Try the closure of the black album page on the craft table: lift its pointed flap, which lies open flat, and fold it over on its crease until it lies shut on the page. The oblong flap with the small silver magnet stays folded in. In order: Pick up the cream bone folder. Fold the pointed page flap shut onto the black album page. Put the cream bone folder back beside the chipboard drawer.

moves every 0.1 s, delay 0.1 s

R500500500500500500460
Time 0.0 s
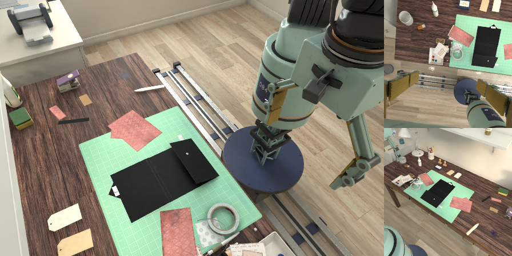C549 R557610330500600500451500587176e585450416

R496502506500501500460
R490505515500501500460
R482509526500501500460
R475512536500502500460
R471514543500502500460
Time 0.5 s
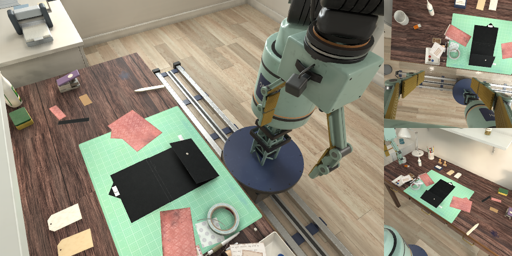C549 R552613338500600500452500588142e583449419

R469515545500502500460
R470515544501502501460
R470515544501502502460
R470515544502502502464
R470516544
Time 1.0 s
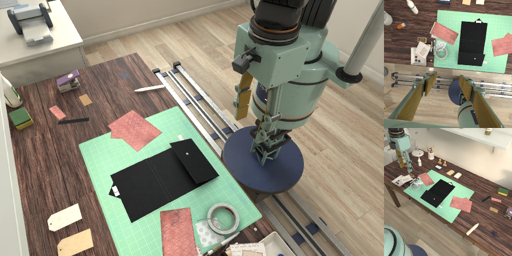C549 R536621362501600498455502589069e576447428

R470517543502502501500
R470516544
R470516544502502502500
R470517544
R470517544502502502500
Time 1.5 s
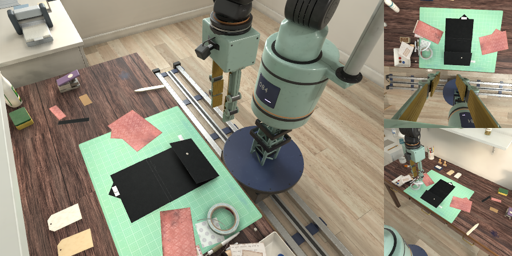C549 R521630385502600498458503591055e565447434

R470517544502502502500
R471517543503502502500
R470517543
R470518544503502502500
R470518544502502502500
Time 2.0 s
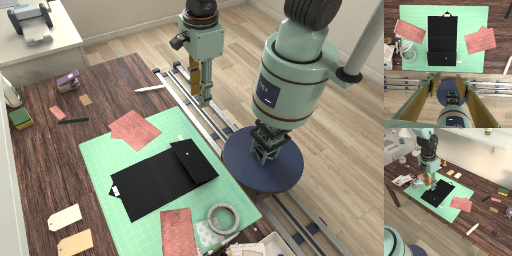C549 R507638406502600498460503592055e551450440

R471518543502502502500
R470519543503502502500
R470519543
R470520543503502502500
R470520543
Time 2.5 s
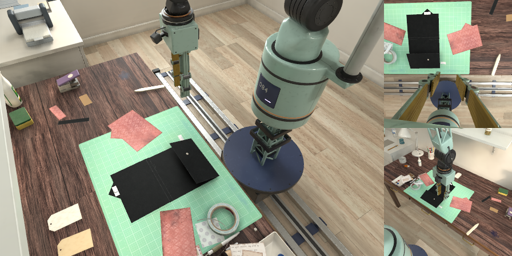C549 R490649431502600498464503593055e534456449

R470521543502502502500
R471522543
R471522543503502502500
R471522542503502502500
R471523542
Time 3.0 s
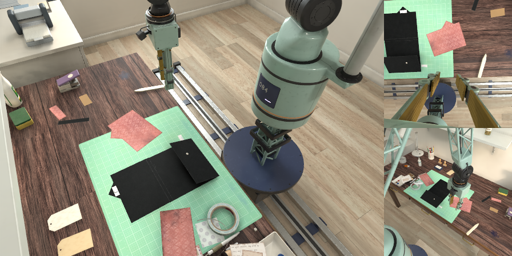C549 R475661454502600498467502594055e515464461

R471524542502502502500
R471526541
R472527540502502501500
R473529539502502501500
R474532538502502502500
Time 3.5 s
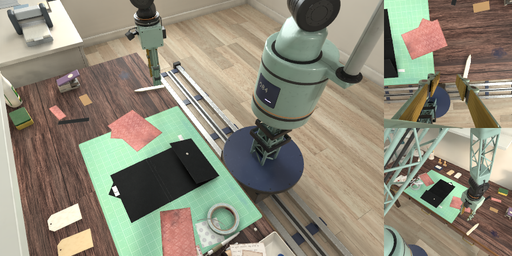C549 R460674476502600498470503595055e498476476

R475535536503502502500
R479535529502502502500
R485532520502502502500
R491526513
R496519505
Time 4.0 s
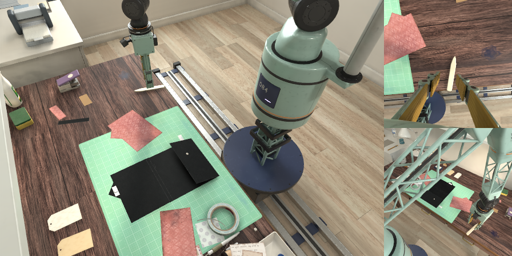C549 R450691491501600499474502596055e483492489

R498511502
hold
hold
hold
R499502500500501500500
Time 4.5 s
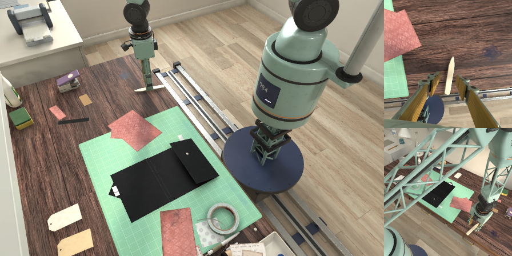C549 R450695492500600500474500596055e479496489

R499511503
R498519506
R499518505
R500511502500500500461
R500505500
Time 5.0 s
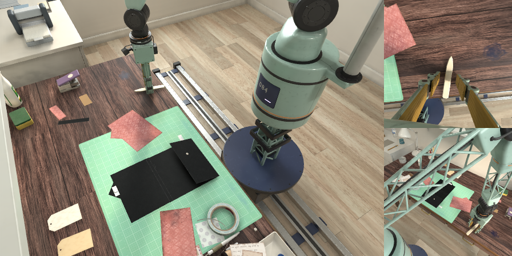C549 R449702494501600500474501597055e475502491

R499504500
R500503499
R501503499500500500500
hold
hold
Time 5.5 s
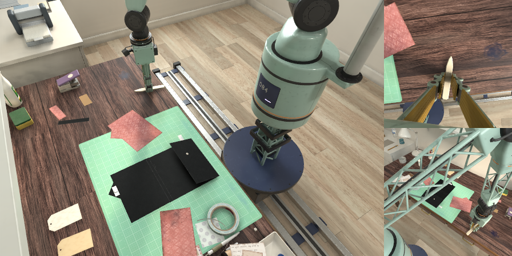C549 R449702494500600500475500597021e474503491

hold
R500502500500500500494
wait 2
R500496498500507500500
R499489494500514500500
R497483483500516500500
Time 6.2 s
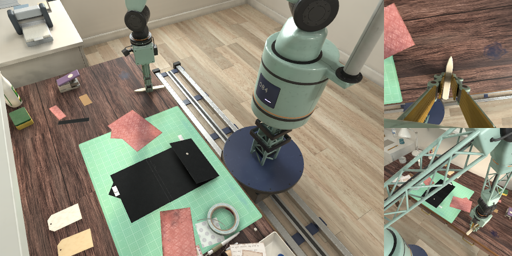C549 R449702493500600500478500598021e475502491

R495482472500516500500
R492483460500516500500
R491486452500516500500
R490491448499517500500
R491494447499517499500
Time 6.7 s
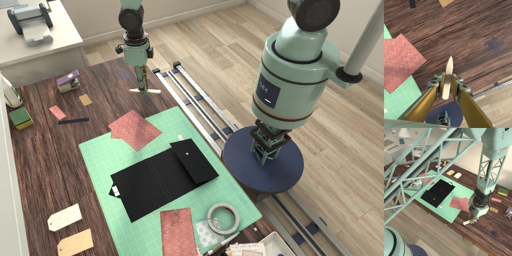C549 R446693477500600501509499600021e479496477

R490496447498516500500
R490497447498516500500
R490499447498517501500
R490500446498517500500
R490501446498516500500
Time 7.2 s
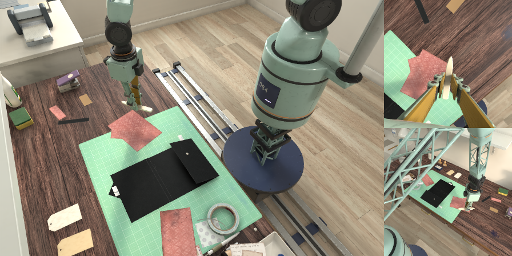C549 R440691449500600502539498592021e481496455

R491502447498516500500
R491504448498517501500
R490505447498517501500
R490506447498516501500
R490508448498516501500
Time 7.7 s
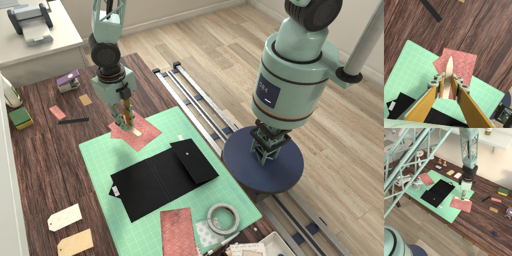C549 R435693421501600502565498576021e482501436

R492510457498517501500
R493509466498516501500
R496509478498513501500
R498509488498509501500
R499506495498505500500
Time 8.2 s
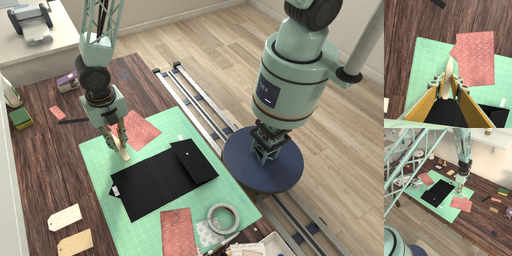C549 R430697400500600502584499554021e482509422

hold
R500500501
hold
hold
hold
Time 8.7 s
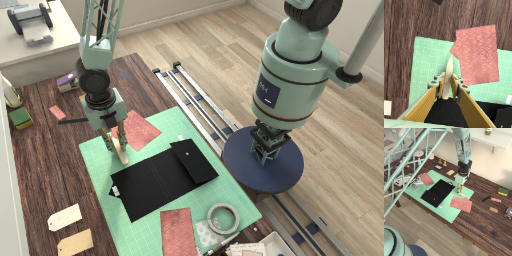C549 R430698399500600500586500550021e481510422

R500505502
R500510503
R500511503
R500506501500500501519
hold
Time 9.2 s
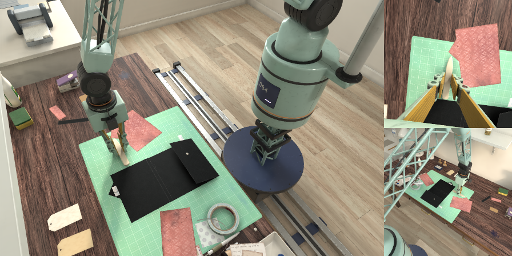C549 R430702400501600500586499551021e479512422

R500500500
hold
hold
hold
hold
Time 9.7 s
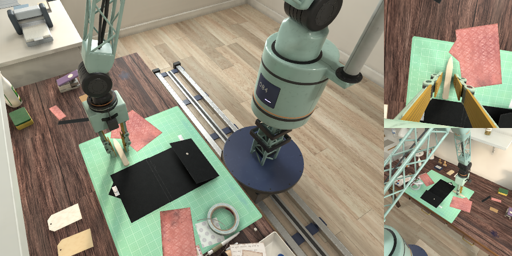C549 R430702400500600500586500551040e479512422

hold
R503494496500501500540
R506488491500501500540
R512484480500500500540
R517487471500500500540
R521490463501500499540
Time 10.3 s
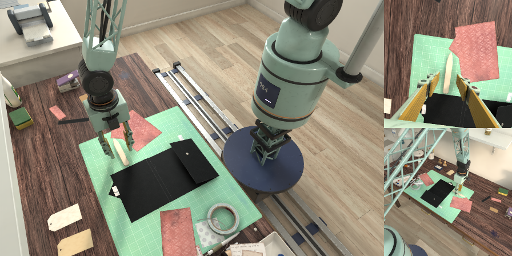C549 R433698396500600500587500550066e483509420

R524493459501500499540
R526497457500499499540
R526500457499499500540
R526504457
R525508458499500499500
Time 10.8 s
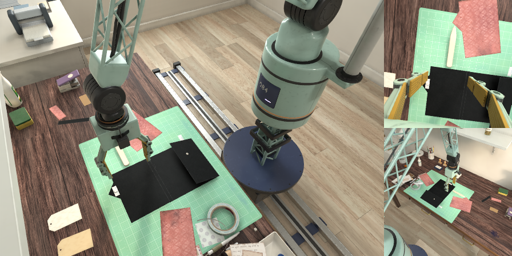C549 R445694375499600501586500550138e493506405

R523511462
R519514469
R513516479
R508516486
R504513493
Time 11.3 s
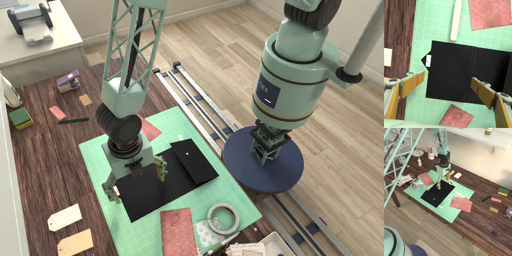C549 R456701356500600501586499550149e499512391

R501508498
R500504500
hold
hold
hold
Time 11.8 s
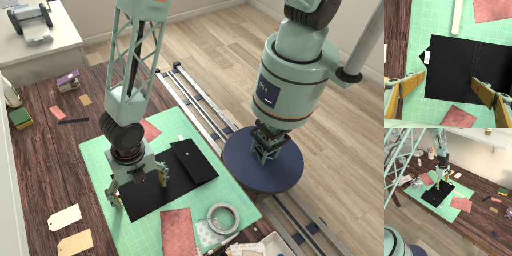C549 R457705355500600500586500550149e498515389

hold
hold
R500501500500500500494
hold
R500501500
hold
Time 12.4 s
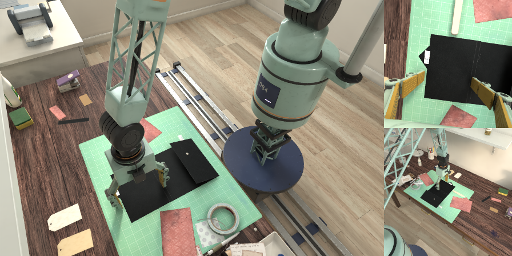C549 R457705355500600500586500550145e498515389

R500501500500500500494
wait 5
R500500500
hold
R501498500
R500496500
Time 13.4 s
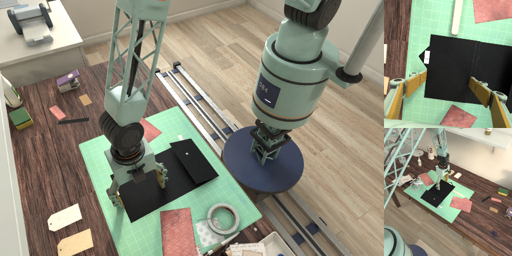C549 R457704355500600500586500550138e498515389

R500495501
R499495502
R497496504
R495498507
R494500509
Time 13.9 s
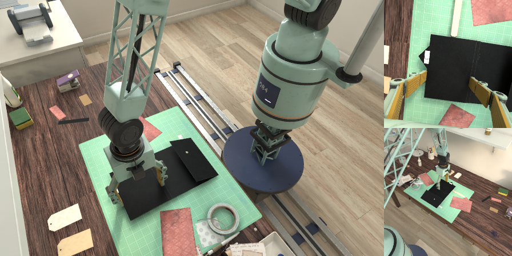C549 R456702356500600500586500550138e498513390

R495500509
R497500506500500501500
R499500503499500503500
R500501502498500505500
R501501501497500506500
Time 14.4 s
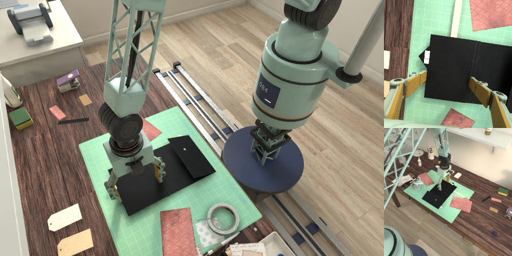C549 R454703359498600499586503550138e497512392

hold
R501500500499500502500
R500500500
hold
R500500500500500499511
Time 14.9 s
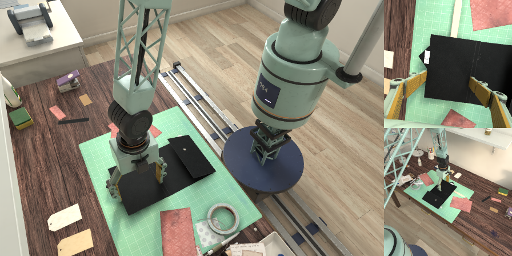C549 R455703359493600496586509550138e498511393

hold
R500500500500500500500
hold
R500500500501500499500
R499500500504500494500
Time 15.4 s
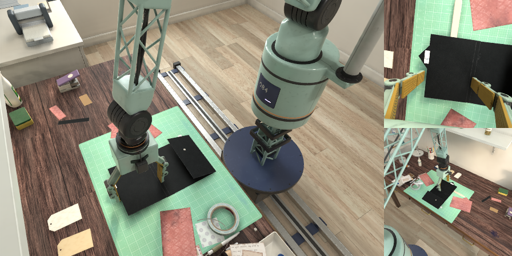C549 R455703359493600496586508550149e498511393

R498499499507499489500
R497496498509500485500
R498493498510500483500
R498492498510500482500
R498491498510500483500
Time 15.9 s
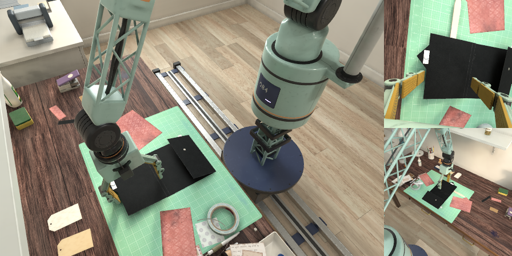C549 R454700359516598510585481550149e494518391

R497490499510500483500
R497489499510500483500
R497491499510500483500
R499490499510500483500
R499487499509500486500
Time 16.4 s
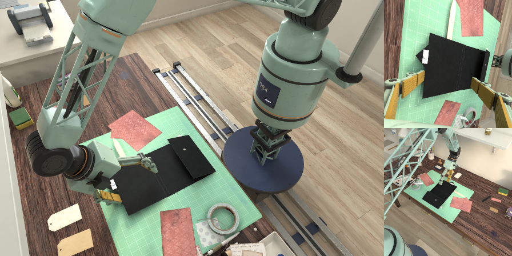C549 R453694358543586526574449544149e485537387

R500482500506500490500
R504478503
R508477505499500500500
R513476507497500505500
R515476509495500509500
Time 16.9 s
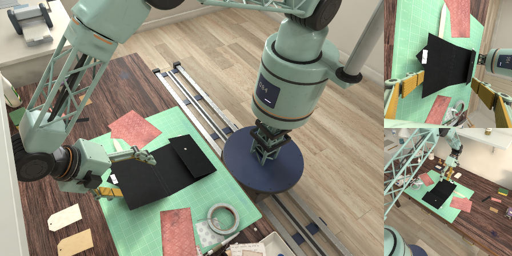C549 R455684359551580530569441541149e483542387

R518479511493500511500
R521481513492500513500
R522485514492500513460
R523489514492500514460
R521494513492500514460
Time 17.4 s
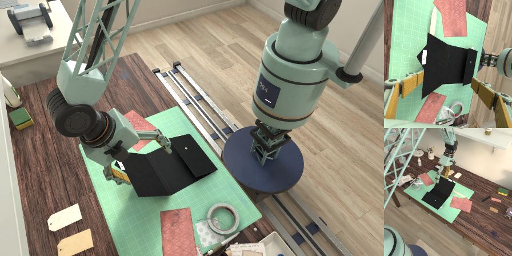C549 R465675366532593519580463547149e497510395

R517497510493500513500
R511500507494500511460
R507502504495500508460
R505502503496500505460
R501501501498500502460
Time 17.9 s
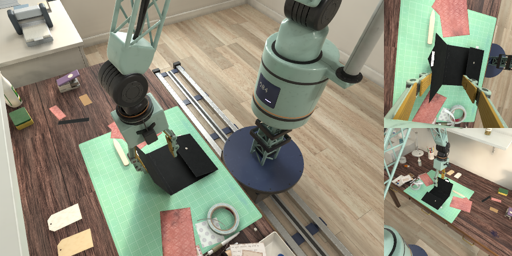C549 R473675370512599507585487550089e510491402

R500500500500500501460
R500500500501500500460
R500500500501500500472
hold
hold
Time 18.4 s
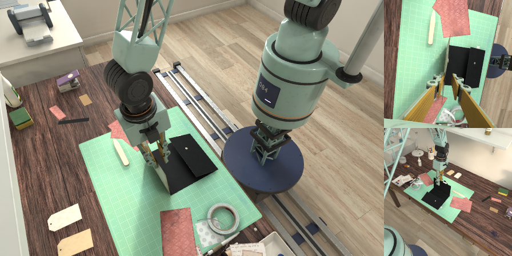C549 R473675370510599506586488550025e511490402

hold
R507498504497499505500
R515496510493499510500
R527499517491499512500
R532507521491500511500
R534516522492500510500
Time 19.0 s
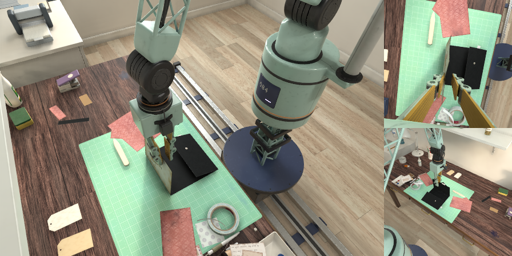C549 R479675374499600499586502552025e517483405

R532521521492500509500
R527527517493500508500
R523529514494500508500
R517528510496500505500
R511526507
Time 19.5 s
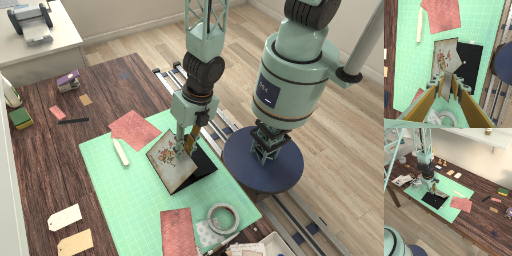C549 R494687383481597485583524550025e516487401

R505522504
R503517502
R501513501
R500510500
R500508500501500498497
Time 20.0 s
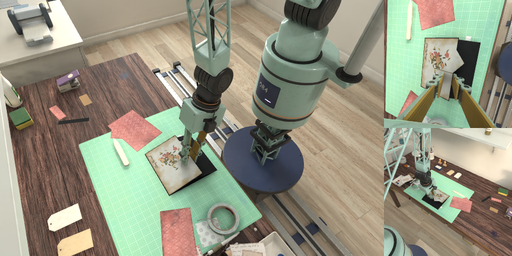C549 R498697385479596483583527549027e509498394

R501505501
R504500502
R506497504
R504496503
hold
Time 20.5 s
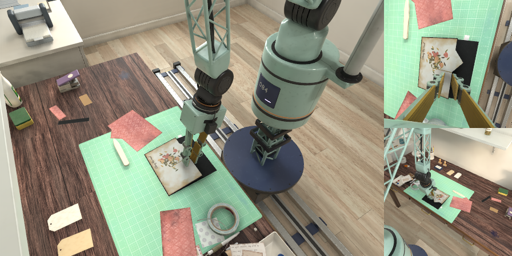C549 R499698386480597483583526549024e508499393

hold
R500501500500500500500
hold
hold
R495493501501500499530
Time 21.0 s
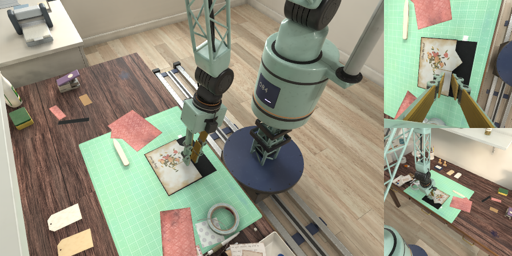C549 R499698387480597483583526549024e508499394

R488487502503500498500
R477485504503500497500
R467488505503500497500
R458491508504501497500
R454492508504501497500
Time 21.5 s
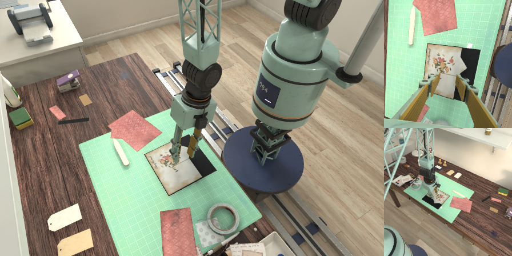C549 R491693388484598487584521550054e508492402

R451494508504501497500
R450496509503500498500
R451498509503500498500
R451500509502501498500
R449501511502501498500
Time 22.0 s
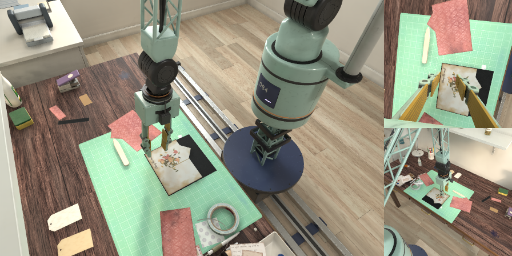C549 R466690393490599494585511551054e500492414

R450502510502500498500
R451506509502500498500
R453508509503501499500
R460510508503501499500
R470511506502500499500
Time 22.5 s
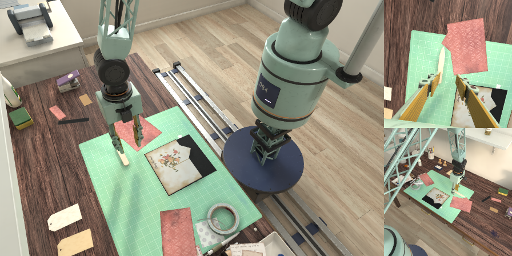C549 R440692398498600498586503550054e488501422

R481512504501500499500
R490510502501500500500
R497506500
hold
hold
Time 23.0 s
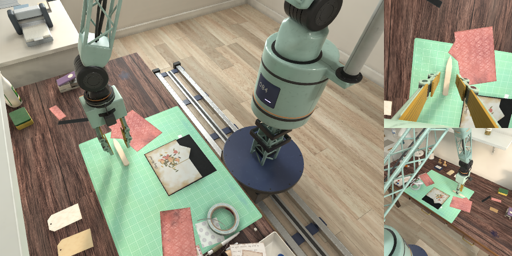C549 R430697400501600500586499550054e481509423

R500508499
R500516499500500501462
R499515499
R500507499
hold
